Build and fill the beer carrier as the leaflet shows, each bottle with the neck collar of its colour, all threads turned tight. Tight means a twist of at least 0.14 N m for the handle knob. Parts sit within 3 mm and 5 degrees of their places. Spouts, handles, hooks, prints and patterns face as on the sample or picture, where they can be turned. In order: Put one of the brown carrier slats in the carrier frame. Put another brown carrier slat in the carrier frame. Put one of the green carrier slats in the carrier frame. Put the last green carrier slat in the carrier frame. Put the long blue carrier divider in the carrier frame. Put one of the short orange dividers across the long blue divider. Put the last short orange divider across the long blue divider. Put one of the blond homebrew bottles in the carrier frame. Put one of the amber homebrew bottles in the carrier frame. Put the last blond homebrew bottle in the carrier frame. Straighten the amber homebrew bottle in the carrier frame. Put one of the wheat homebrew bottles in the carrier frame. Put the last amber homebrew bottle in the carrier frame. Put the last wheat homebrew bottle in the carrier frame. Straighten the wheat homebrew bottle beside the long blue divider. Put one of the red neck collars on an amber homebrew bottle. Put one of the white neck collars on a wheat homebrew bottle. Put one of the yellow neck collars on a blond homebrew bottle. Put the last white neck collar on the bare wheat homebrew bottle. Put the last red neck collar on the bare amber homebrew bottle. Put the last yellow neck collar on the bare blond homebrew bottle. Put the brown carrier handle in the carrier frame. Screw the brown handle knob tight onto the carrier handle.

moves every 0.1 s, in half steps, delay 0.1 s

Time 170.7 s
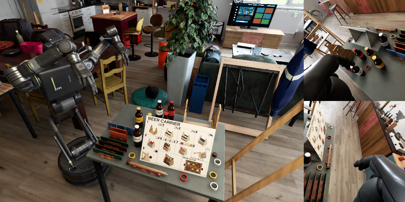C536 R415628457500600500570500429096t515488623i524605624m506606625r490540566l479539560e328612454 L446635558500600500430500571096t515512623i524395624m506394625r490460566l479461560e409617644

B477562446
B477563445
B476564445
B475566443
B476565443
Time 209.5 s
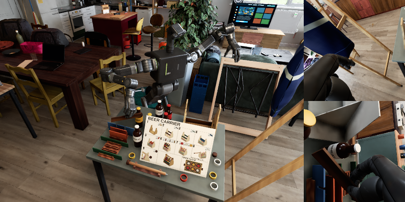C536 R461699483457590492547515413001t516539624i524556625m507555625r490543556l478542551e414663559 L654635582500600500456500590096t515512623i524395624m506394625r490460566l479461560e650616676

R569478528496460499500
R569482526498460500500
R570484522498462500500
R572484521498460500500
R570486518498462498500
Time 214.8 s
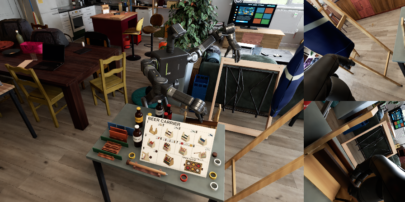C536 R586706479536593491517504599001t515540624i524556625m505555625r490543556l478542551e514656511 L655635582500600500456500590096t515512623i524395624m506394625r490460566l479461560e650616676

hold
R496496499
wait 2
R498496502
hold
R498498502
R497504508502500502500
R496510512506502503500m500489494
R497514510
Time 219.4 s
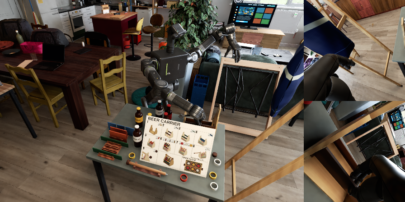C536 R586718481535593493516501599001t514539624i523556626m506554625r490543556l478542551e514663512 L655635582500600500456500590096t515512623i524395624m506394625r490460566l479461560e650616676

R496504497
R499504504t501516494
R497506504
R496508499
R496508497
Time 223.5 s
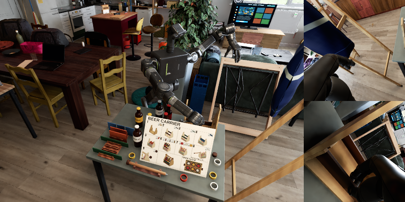C536 R586731481534594494516501599001t514539624i523556626m506554625r490543556l478542551e520670515 L655635582500600500456500590096t515512623i524395624m506394625r490460566l479461560e650616676

R500532502498500500500
R498526502
R498514502
Rt502516494i499494497m499489494
hold
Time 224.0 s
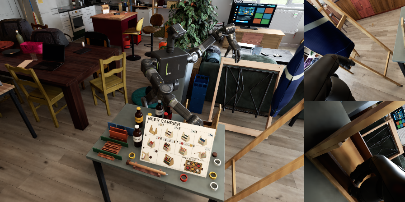C536 R586739481534594493516502599001t514539624i523556626m506554625r490543556l478542551e523675517 L655635582500600500456500590096t515512623i524395624m506394625r490460566l479461560e650616676

hold
Rt501512496i499496499m500492496
Rt500504499i500498500m500497499
Rt500499500i500501500m500501500
Rt500499500i500501500m499501500
Rt500499500i500502500m500502500
Rt500498500i500503500m500503500
Rt500496500i500504500m500504500
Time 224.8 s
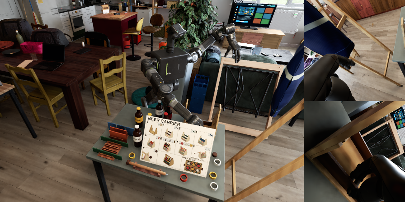C536 R586739481534594493516502599005t514537625i523558625m506556625r490543556l478542551e523675517 L655635582500600500456500590096t515512623i524395624m506394625r490460566l479461560e650616676

Ri500502500
Rr500498504l501498502
Rm500501500r500499503l500499502
R498494500m500501500r500498507l501498505
R498480500r500500504l500499503
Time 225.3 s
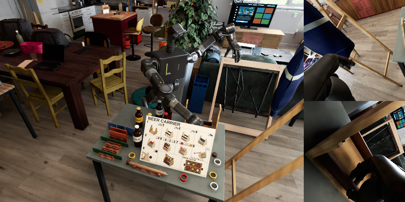C536 R586739481534594493516502599012t514533625i523560625m506560625r490542559l478541553e523675517 L655635582500600500456500590096t515512623i524395624m506394625r490460566l479461560e650616676

R498462500r500499503l501498504e482472485
R498436500r500500502l501499503
R496414501r500500502
R496402501r500500502l500500502
R496396501r500500502
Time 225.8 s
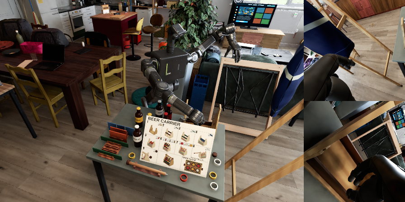C536 R586725481534594492516502599013t514533625i523560625m506561625r490541564l479539558e517667513 L655635582500600500456500590096t515512623i524395624m506394625r490460566l479461560e650616676

R498394502l500500501e491442493
R498396500t501500500r500499501
R498394500r500499501
R498398502
R498402502
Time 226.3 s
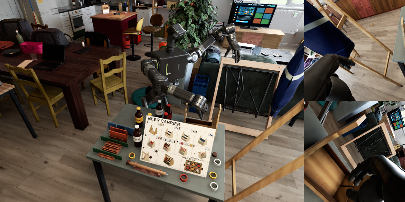C536 R586697481534594492516502599013t515533625i523560625m506561625r490540566l479539559e514653511 L655635582500600500456500590096t515512623i524395624m506394625r490460566l479461560e650616676

R498412502
R498432500
R498454500
R498476500
hold
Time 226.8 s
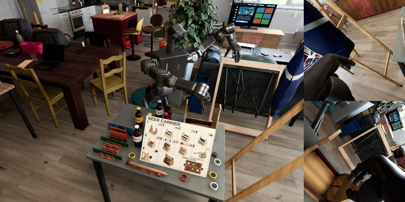C536 R586679481534594493516502599013t515533625i523560625m506561625r490540566l479539559e518644514 L655635582500600500456500590096t515512623i524395624m506394625r490460566l479461560e650616676

hold
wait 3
R498500502
Re498492502 Le500500500
R496498501
hold
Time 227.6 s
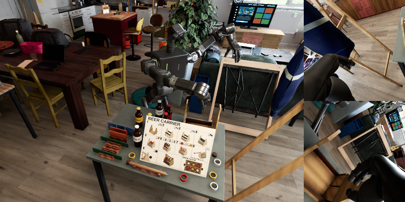C536 R586680481534594493516502599013t515533625i523560625m506561625r490540566l479539559e518643514 L655635582500600500456500590096t515512623i524395624m506394625r490460566l479461560e650616676

hold
B503503500
B511511499
B522522498
R509502495500500502500 B532532497
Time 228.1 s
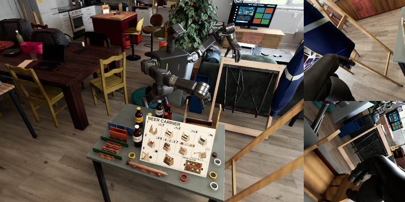C536 R587679481534594492516502599013t515533625i523560625m506561625r490540566l479539559e520642513 L656635581501600500456500590096t515512623i524395624m506394625r490460566l479461560e653616675

B538537496
R515504496 B537536496
B532531497
B522522498
B510511499
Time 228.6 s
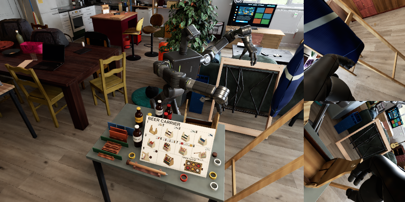C536 R610680472533594492517502599013t515533625i523560625m506561625r490540566l479539559e543642505 L681636571499600500457499590096t515512623i524395624m506394625r490460566l479461560e677616666

hold
hold
hold
hold
hold
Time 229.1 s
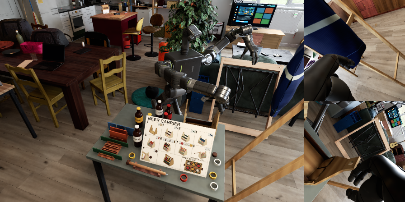C536 R612679471534594492517503598013t515533625i523560625m506561625r490540566l479539559e545642504 L682634570501600500457500590096t515512623i524395624m506394625r490460566l479461560e680616665

hold
hold
hold
hold
R496498501
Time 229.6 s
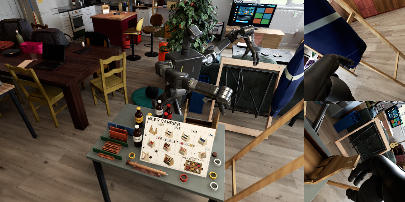C536 R614680470533594492517502598013t515533625i523560625m506561625r490540566l479539559e546642504 L684635570500600500457500590096t515512623i524395624m506394625r490460566l479461560e681616664

R494498501500502500500t500501500
R484498502499508504500
R465496501499516506500
R445494500499526508500
R429492502501532510500
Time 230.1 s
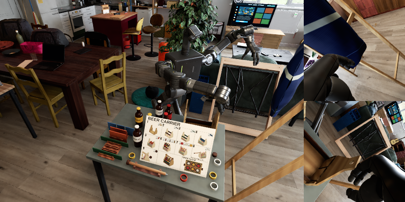C536 R610679470530595490523503597012t515534625i523560625m506561625r490540566l479539559e539642502 L685636570500600500457500590096t515512623i524395624m506394625r490460566l479461560e681616664

R423492503500536512500e398480493
R424494505500538512500e403478500
R427492503500536512500e410478509
R425492503500536512500
R423492501500536512500
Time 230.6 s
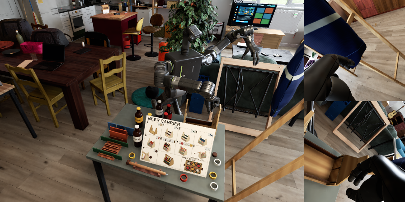C536 R593678470517597482549507587012t515534625i523560625m506561625r490540566l479539559e513637501 L684635570500600500457500590096t515512623i524395624m506394625r490460566l479461560e681617664

R423494501498536512500
R421494501498538512500
R425494501500536512500
R425494499500536514500e442488524
R425494499500536514500e446484526
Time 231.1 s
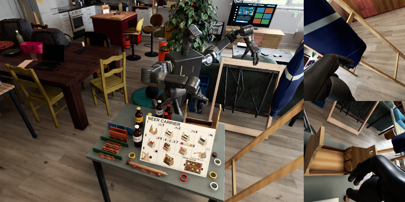C536 R571677471498598479576515563012t515534625i523560625m506561625r490540566l479539559e493634506 L684635570500600500457500590096t515512623i524395624m506394625r490460566l479461560e681617664

R427494499500536514500
R427496499500536512500
R425496499500538512500
R423496499500538514500
R424494497500536514500e457498528
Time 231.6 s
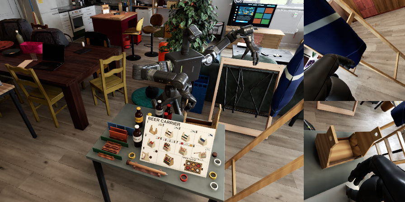C536 R551676471480596483590525535012t515534625i523560625m506561625r490540566l479539559e479633513 L684635570500600500457500590096t515512623i524395624m506394625r490460566l479461560e681616664

R426494497500536512500e459498528
R425494499500538512500
R423494499501538510500
R426492497501536508500
R426492497501538506500
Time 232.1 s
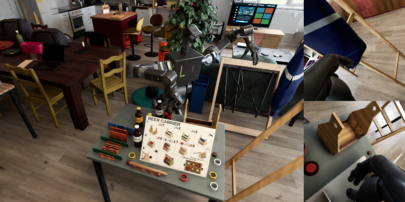C536 R532675471466594492594535506012t515534625i523560625m506561625r490540566l479539559e468634520 L684635570500600500457500590096t515512623i524395624m506394625r490460566l479461560e681616664

R426492497501538506500
R424496497501538504500
R422496497502538502500
R424498497502538500500
R424500495502538498500
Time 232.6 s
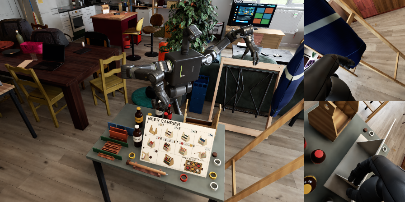C536 R512673471461592505589539475012t515534625i523560625m506561625r490540566l479539559e458640527 L684635570500600500457500590096t515512623i524395624m506394625r490460566l479461560e681616664

R426504493503538496500
R430508494503538496500
R432514492503538494500
R433518490501538492500
R433524490501538490500
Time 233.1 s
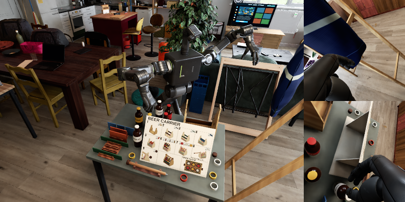C536 R490675470470593521574536444012t515534625i523560625m506561625r490540566l479539559e452648534 L684635570500600500457500590096t515512623i524395624m506394625r490460566l479461560e681616664

R435530488501536490500
R437536487501536490500
R441540487500536488500
R443542488500536488500
R443544488500536488500
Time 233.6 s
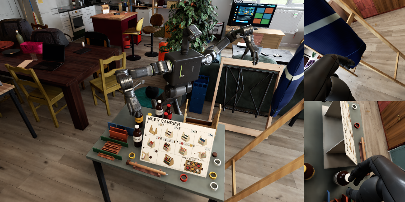C536 R474684468489595529555530422012t515534625i523560625m506561625r490540566l479539559e447656541 L684635570500600500457500590096t515512623i524395624m506394625r490460566l479461560e681616664

R443546486500536488500e493530521
R443550486500536488500e493528519
R453542489501530490500e496522514
R475522494501516496500
hold
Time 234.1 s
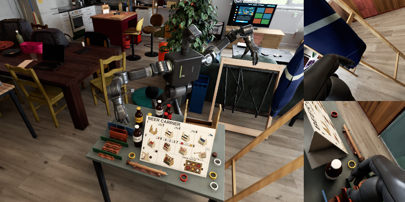C536 R459696465510595530531526408012t515534625i523560625m506561625r490540566l479539559e444662546 L683635570500600500457500590096t515512623i524395624m506394625r490460566l479461560e681616664

hold
hold
hold
hold
R507498497
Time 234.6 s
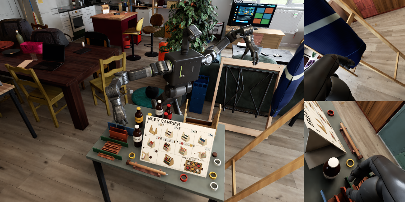C536 R458697465510595530529526408012t515534625i523560625m506561625r490540566l479539559e444663547 L684635570500600500457500590096t515512623i524395624m506394625r490460566l479461560e681616664

R508498497
hold
R504498499
hold
hold
R479518495501516494500
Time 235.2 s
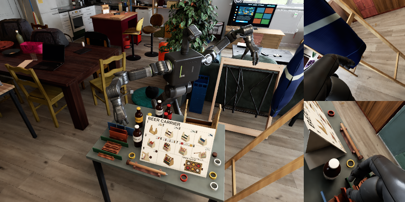C536 R459697465510595530529526408012t515534625i523560625m506561625r490540566l479539559e444663546 L684635570500600500457500590096t515512623i524395624m506394625r490460566l479461560e681616664

R455540491499530490500
R441554491502538488500
R443554492500536488500
R444556494500536488500
R450556495500536488500e498520512
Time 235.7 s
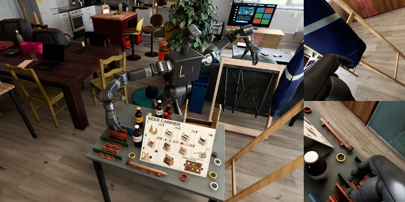C536 R447709463527593525505525403012t515534625i523560625m506561625r490540566l479539559e443665549 L683635570500600500457500590096t515512623i524395624m506394625r490460566l479461560e681616664

R454560495502538488500e499516506
R460564496500538488500e497506510
R470564498500534488500e497492510
R478564499499532490500e496488501
R488552498501524494500e499488494
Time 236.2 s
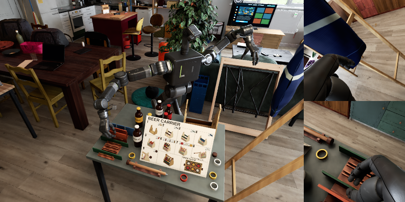C536 R437725462545588514477527406012t515534625i523560625m506561625r490540566l479539559e443667551 L683635570500600500457500590096t515512623i524395624m506394625r490460566l479461560e681616664

R494542499501514496500e503490496
R500524498e503494496
R500508498500502500500e502498500
Re500500500
R502496500
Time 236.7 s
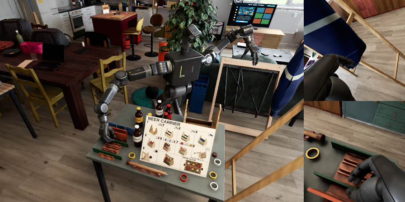C536 R435733461548587510469528409012t515534625i523560625m506561625r490540566l479539559e443665550 L684635570500600500457500590096t515512623i524395624m506394625r490460566l479461560e681617664

hold
hold
R504516499
R504534499e507486481
R502538498e510480475
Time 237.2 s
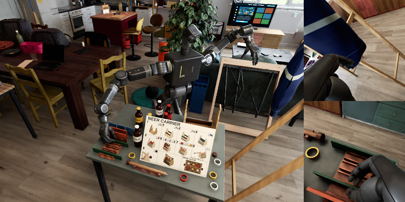C536 R435735462548587510469528409012t515534625i523560625m506561625r490540566l479539559e443665550 L684635570500600500457500590096t515512623i524395624m506394625r490460566l479461560e681617664

R502530498e509484477
R502518500e504492488
hold
hold
Rm500502502
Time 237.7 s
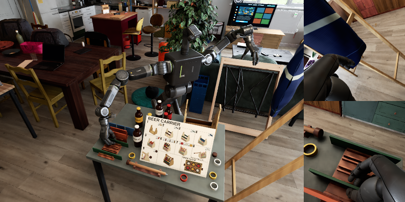C536 R435740461548587509469527409011t515534625i523560625m506559624r490540566l479539559e445662545 L684635570500600500457500590096t515512623i524395624m506394625r490460566l479461560e681616664

Rt500504500i500497500m500501502
Rt500506500i500495500m500498502
Rt500506500i500495500
Rt500502500i500494500m500497501
Rt500501499i500494500m500503501
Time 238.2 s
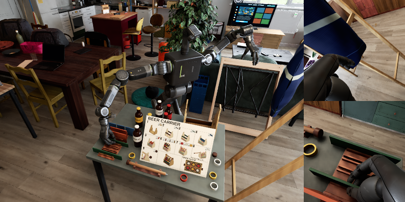C536 R435740461548587509469527409004t515537625i524556626m506556625r490540566l479539559e445662545 L684635570500600500457500590096t515512623i524395624m506394625r490460566l479461560e681616664

Rt500506498i500499499m500501500
Rt501512497i499499499m500499500r500500499l500501499
Rt501516495i499498498m500497499r500500497l501500497
Rt501514496i499495498
Rt501512496r500500497l501500497
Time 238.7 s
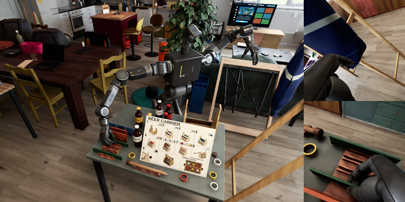C536 R435740461548587509469527409002t515539625i524555626m506556624r490540564l479539557e445662545 L684635570500600500457500590096t515512623i524395624m506394625r490460566l479461560e681616664

Rr500500497l501500497
hold
R502500500500498500500r500500497l500500498
R504492501
R504480501500500500500m500496499r500501497l500501498
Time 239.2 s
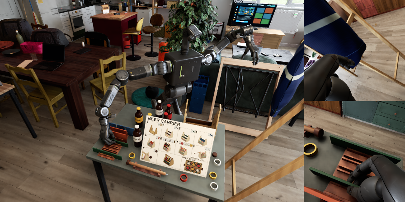C536 R435740461548587510469527409002t515539625i524555626m506556624r490540560l479539554e445662545 L684635570500600500457500590096t515512623i524395624m506394625r490460566l479461560e681616664

R504464501496502501500t501510497
R502452502493504505500t500508498i499496499m499496499l500501499
R502452502491504505500t501509497i499495498r499501499l500501500
R502462502493504503500t501510497l500501500
R504480501i498494498m500495498r499501499l500501499
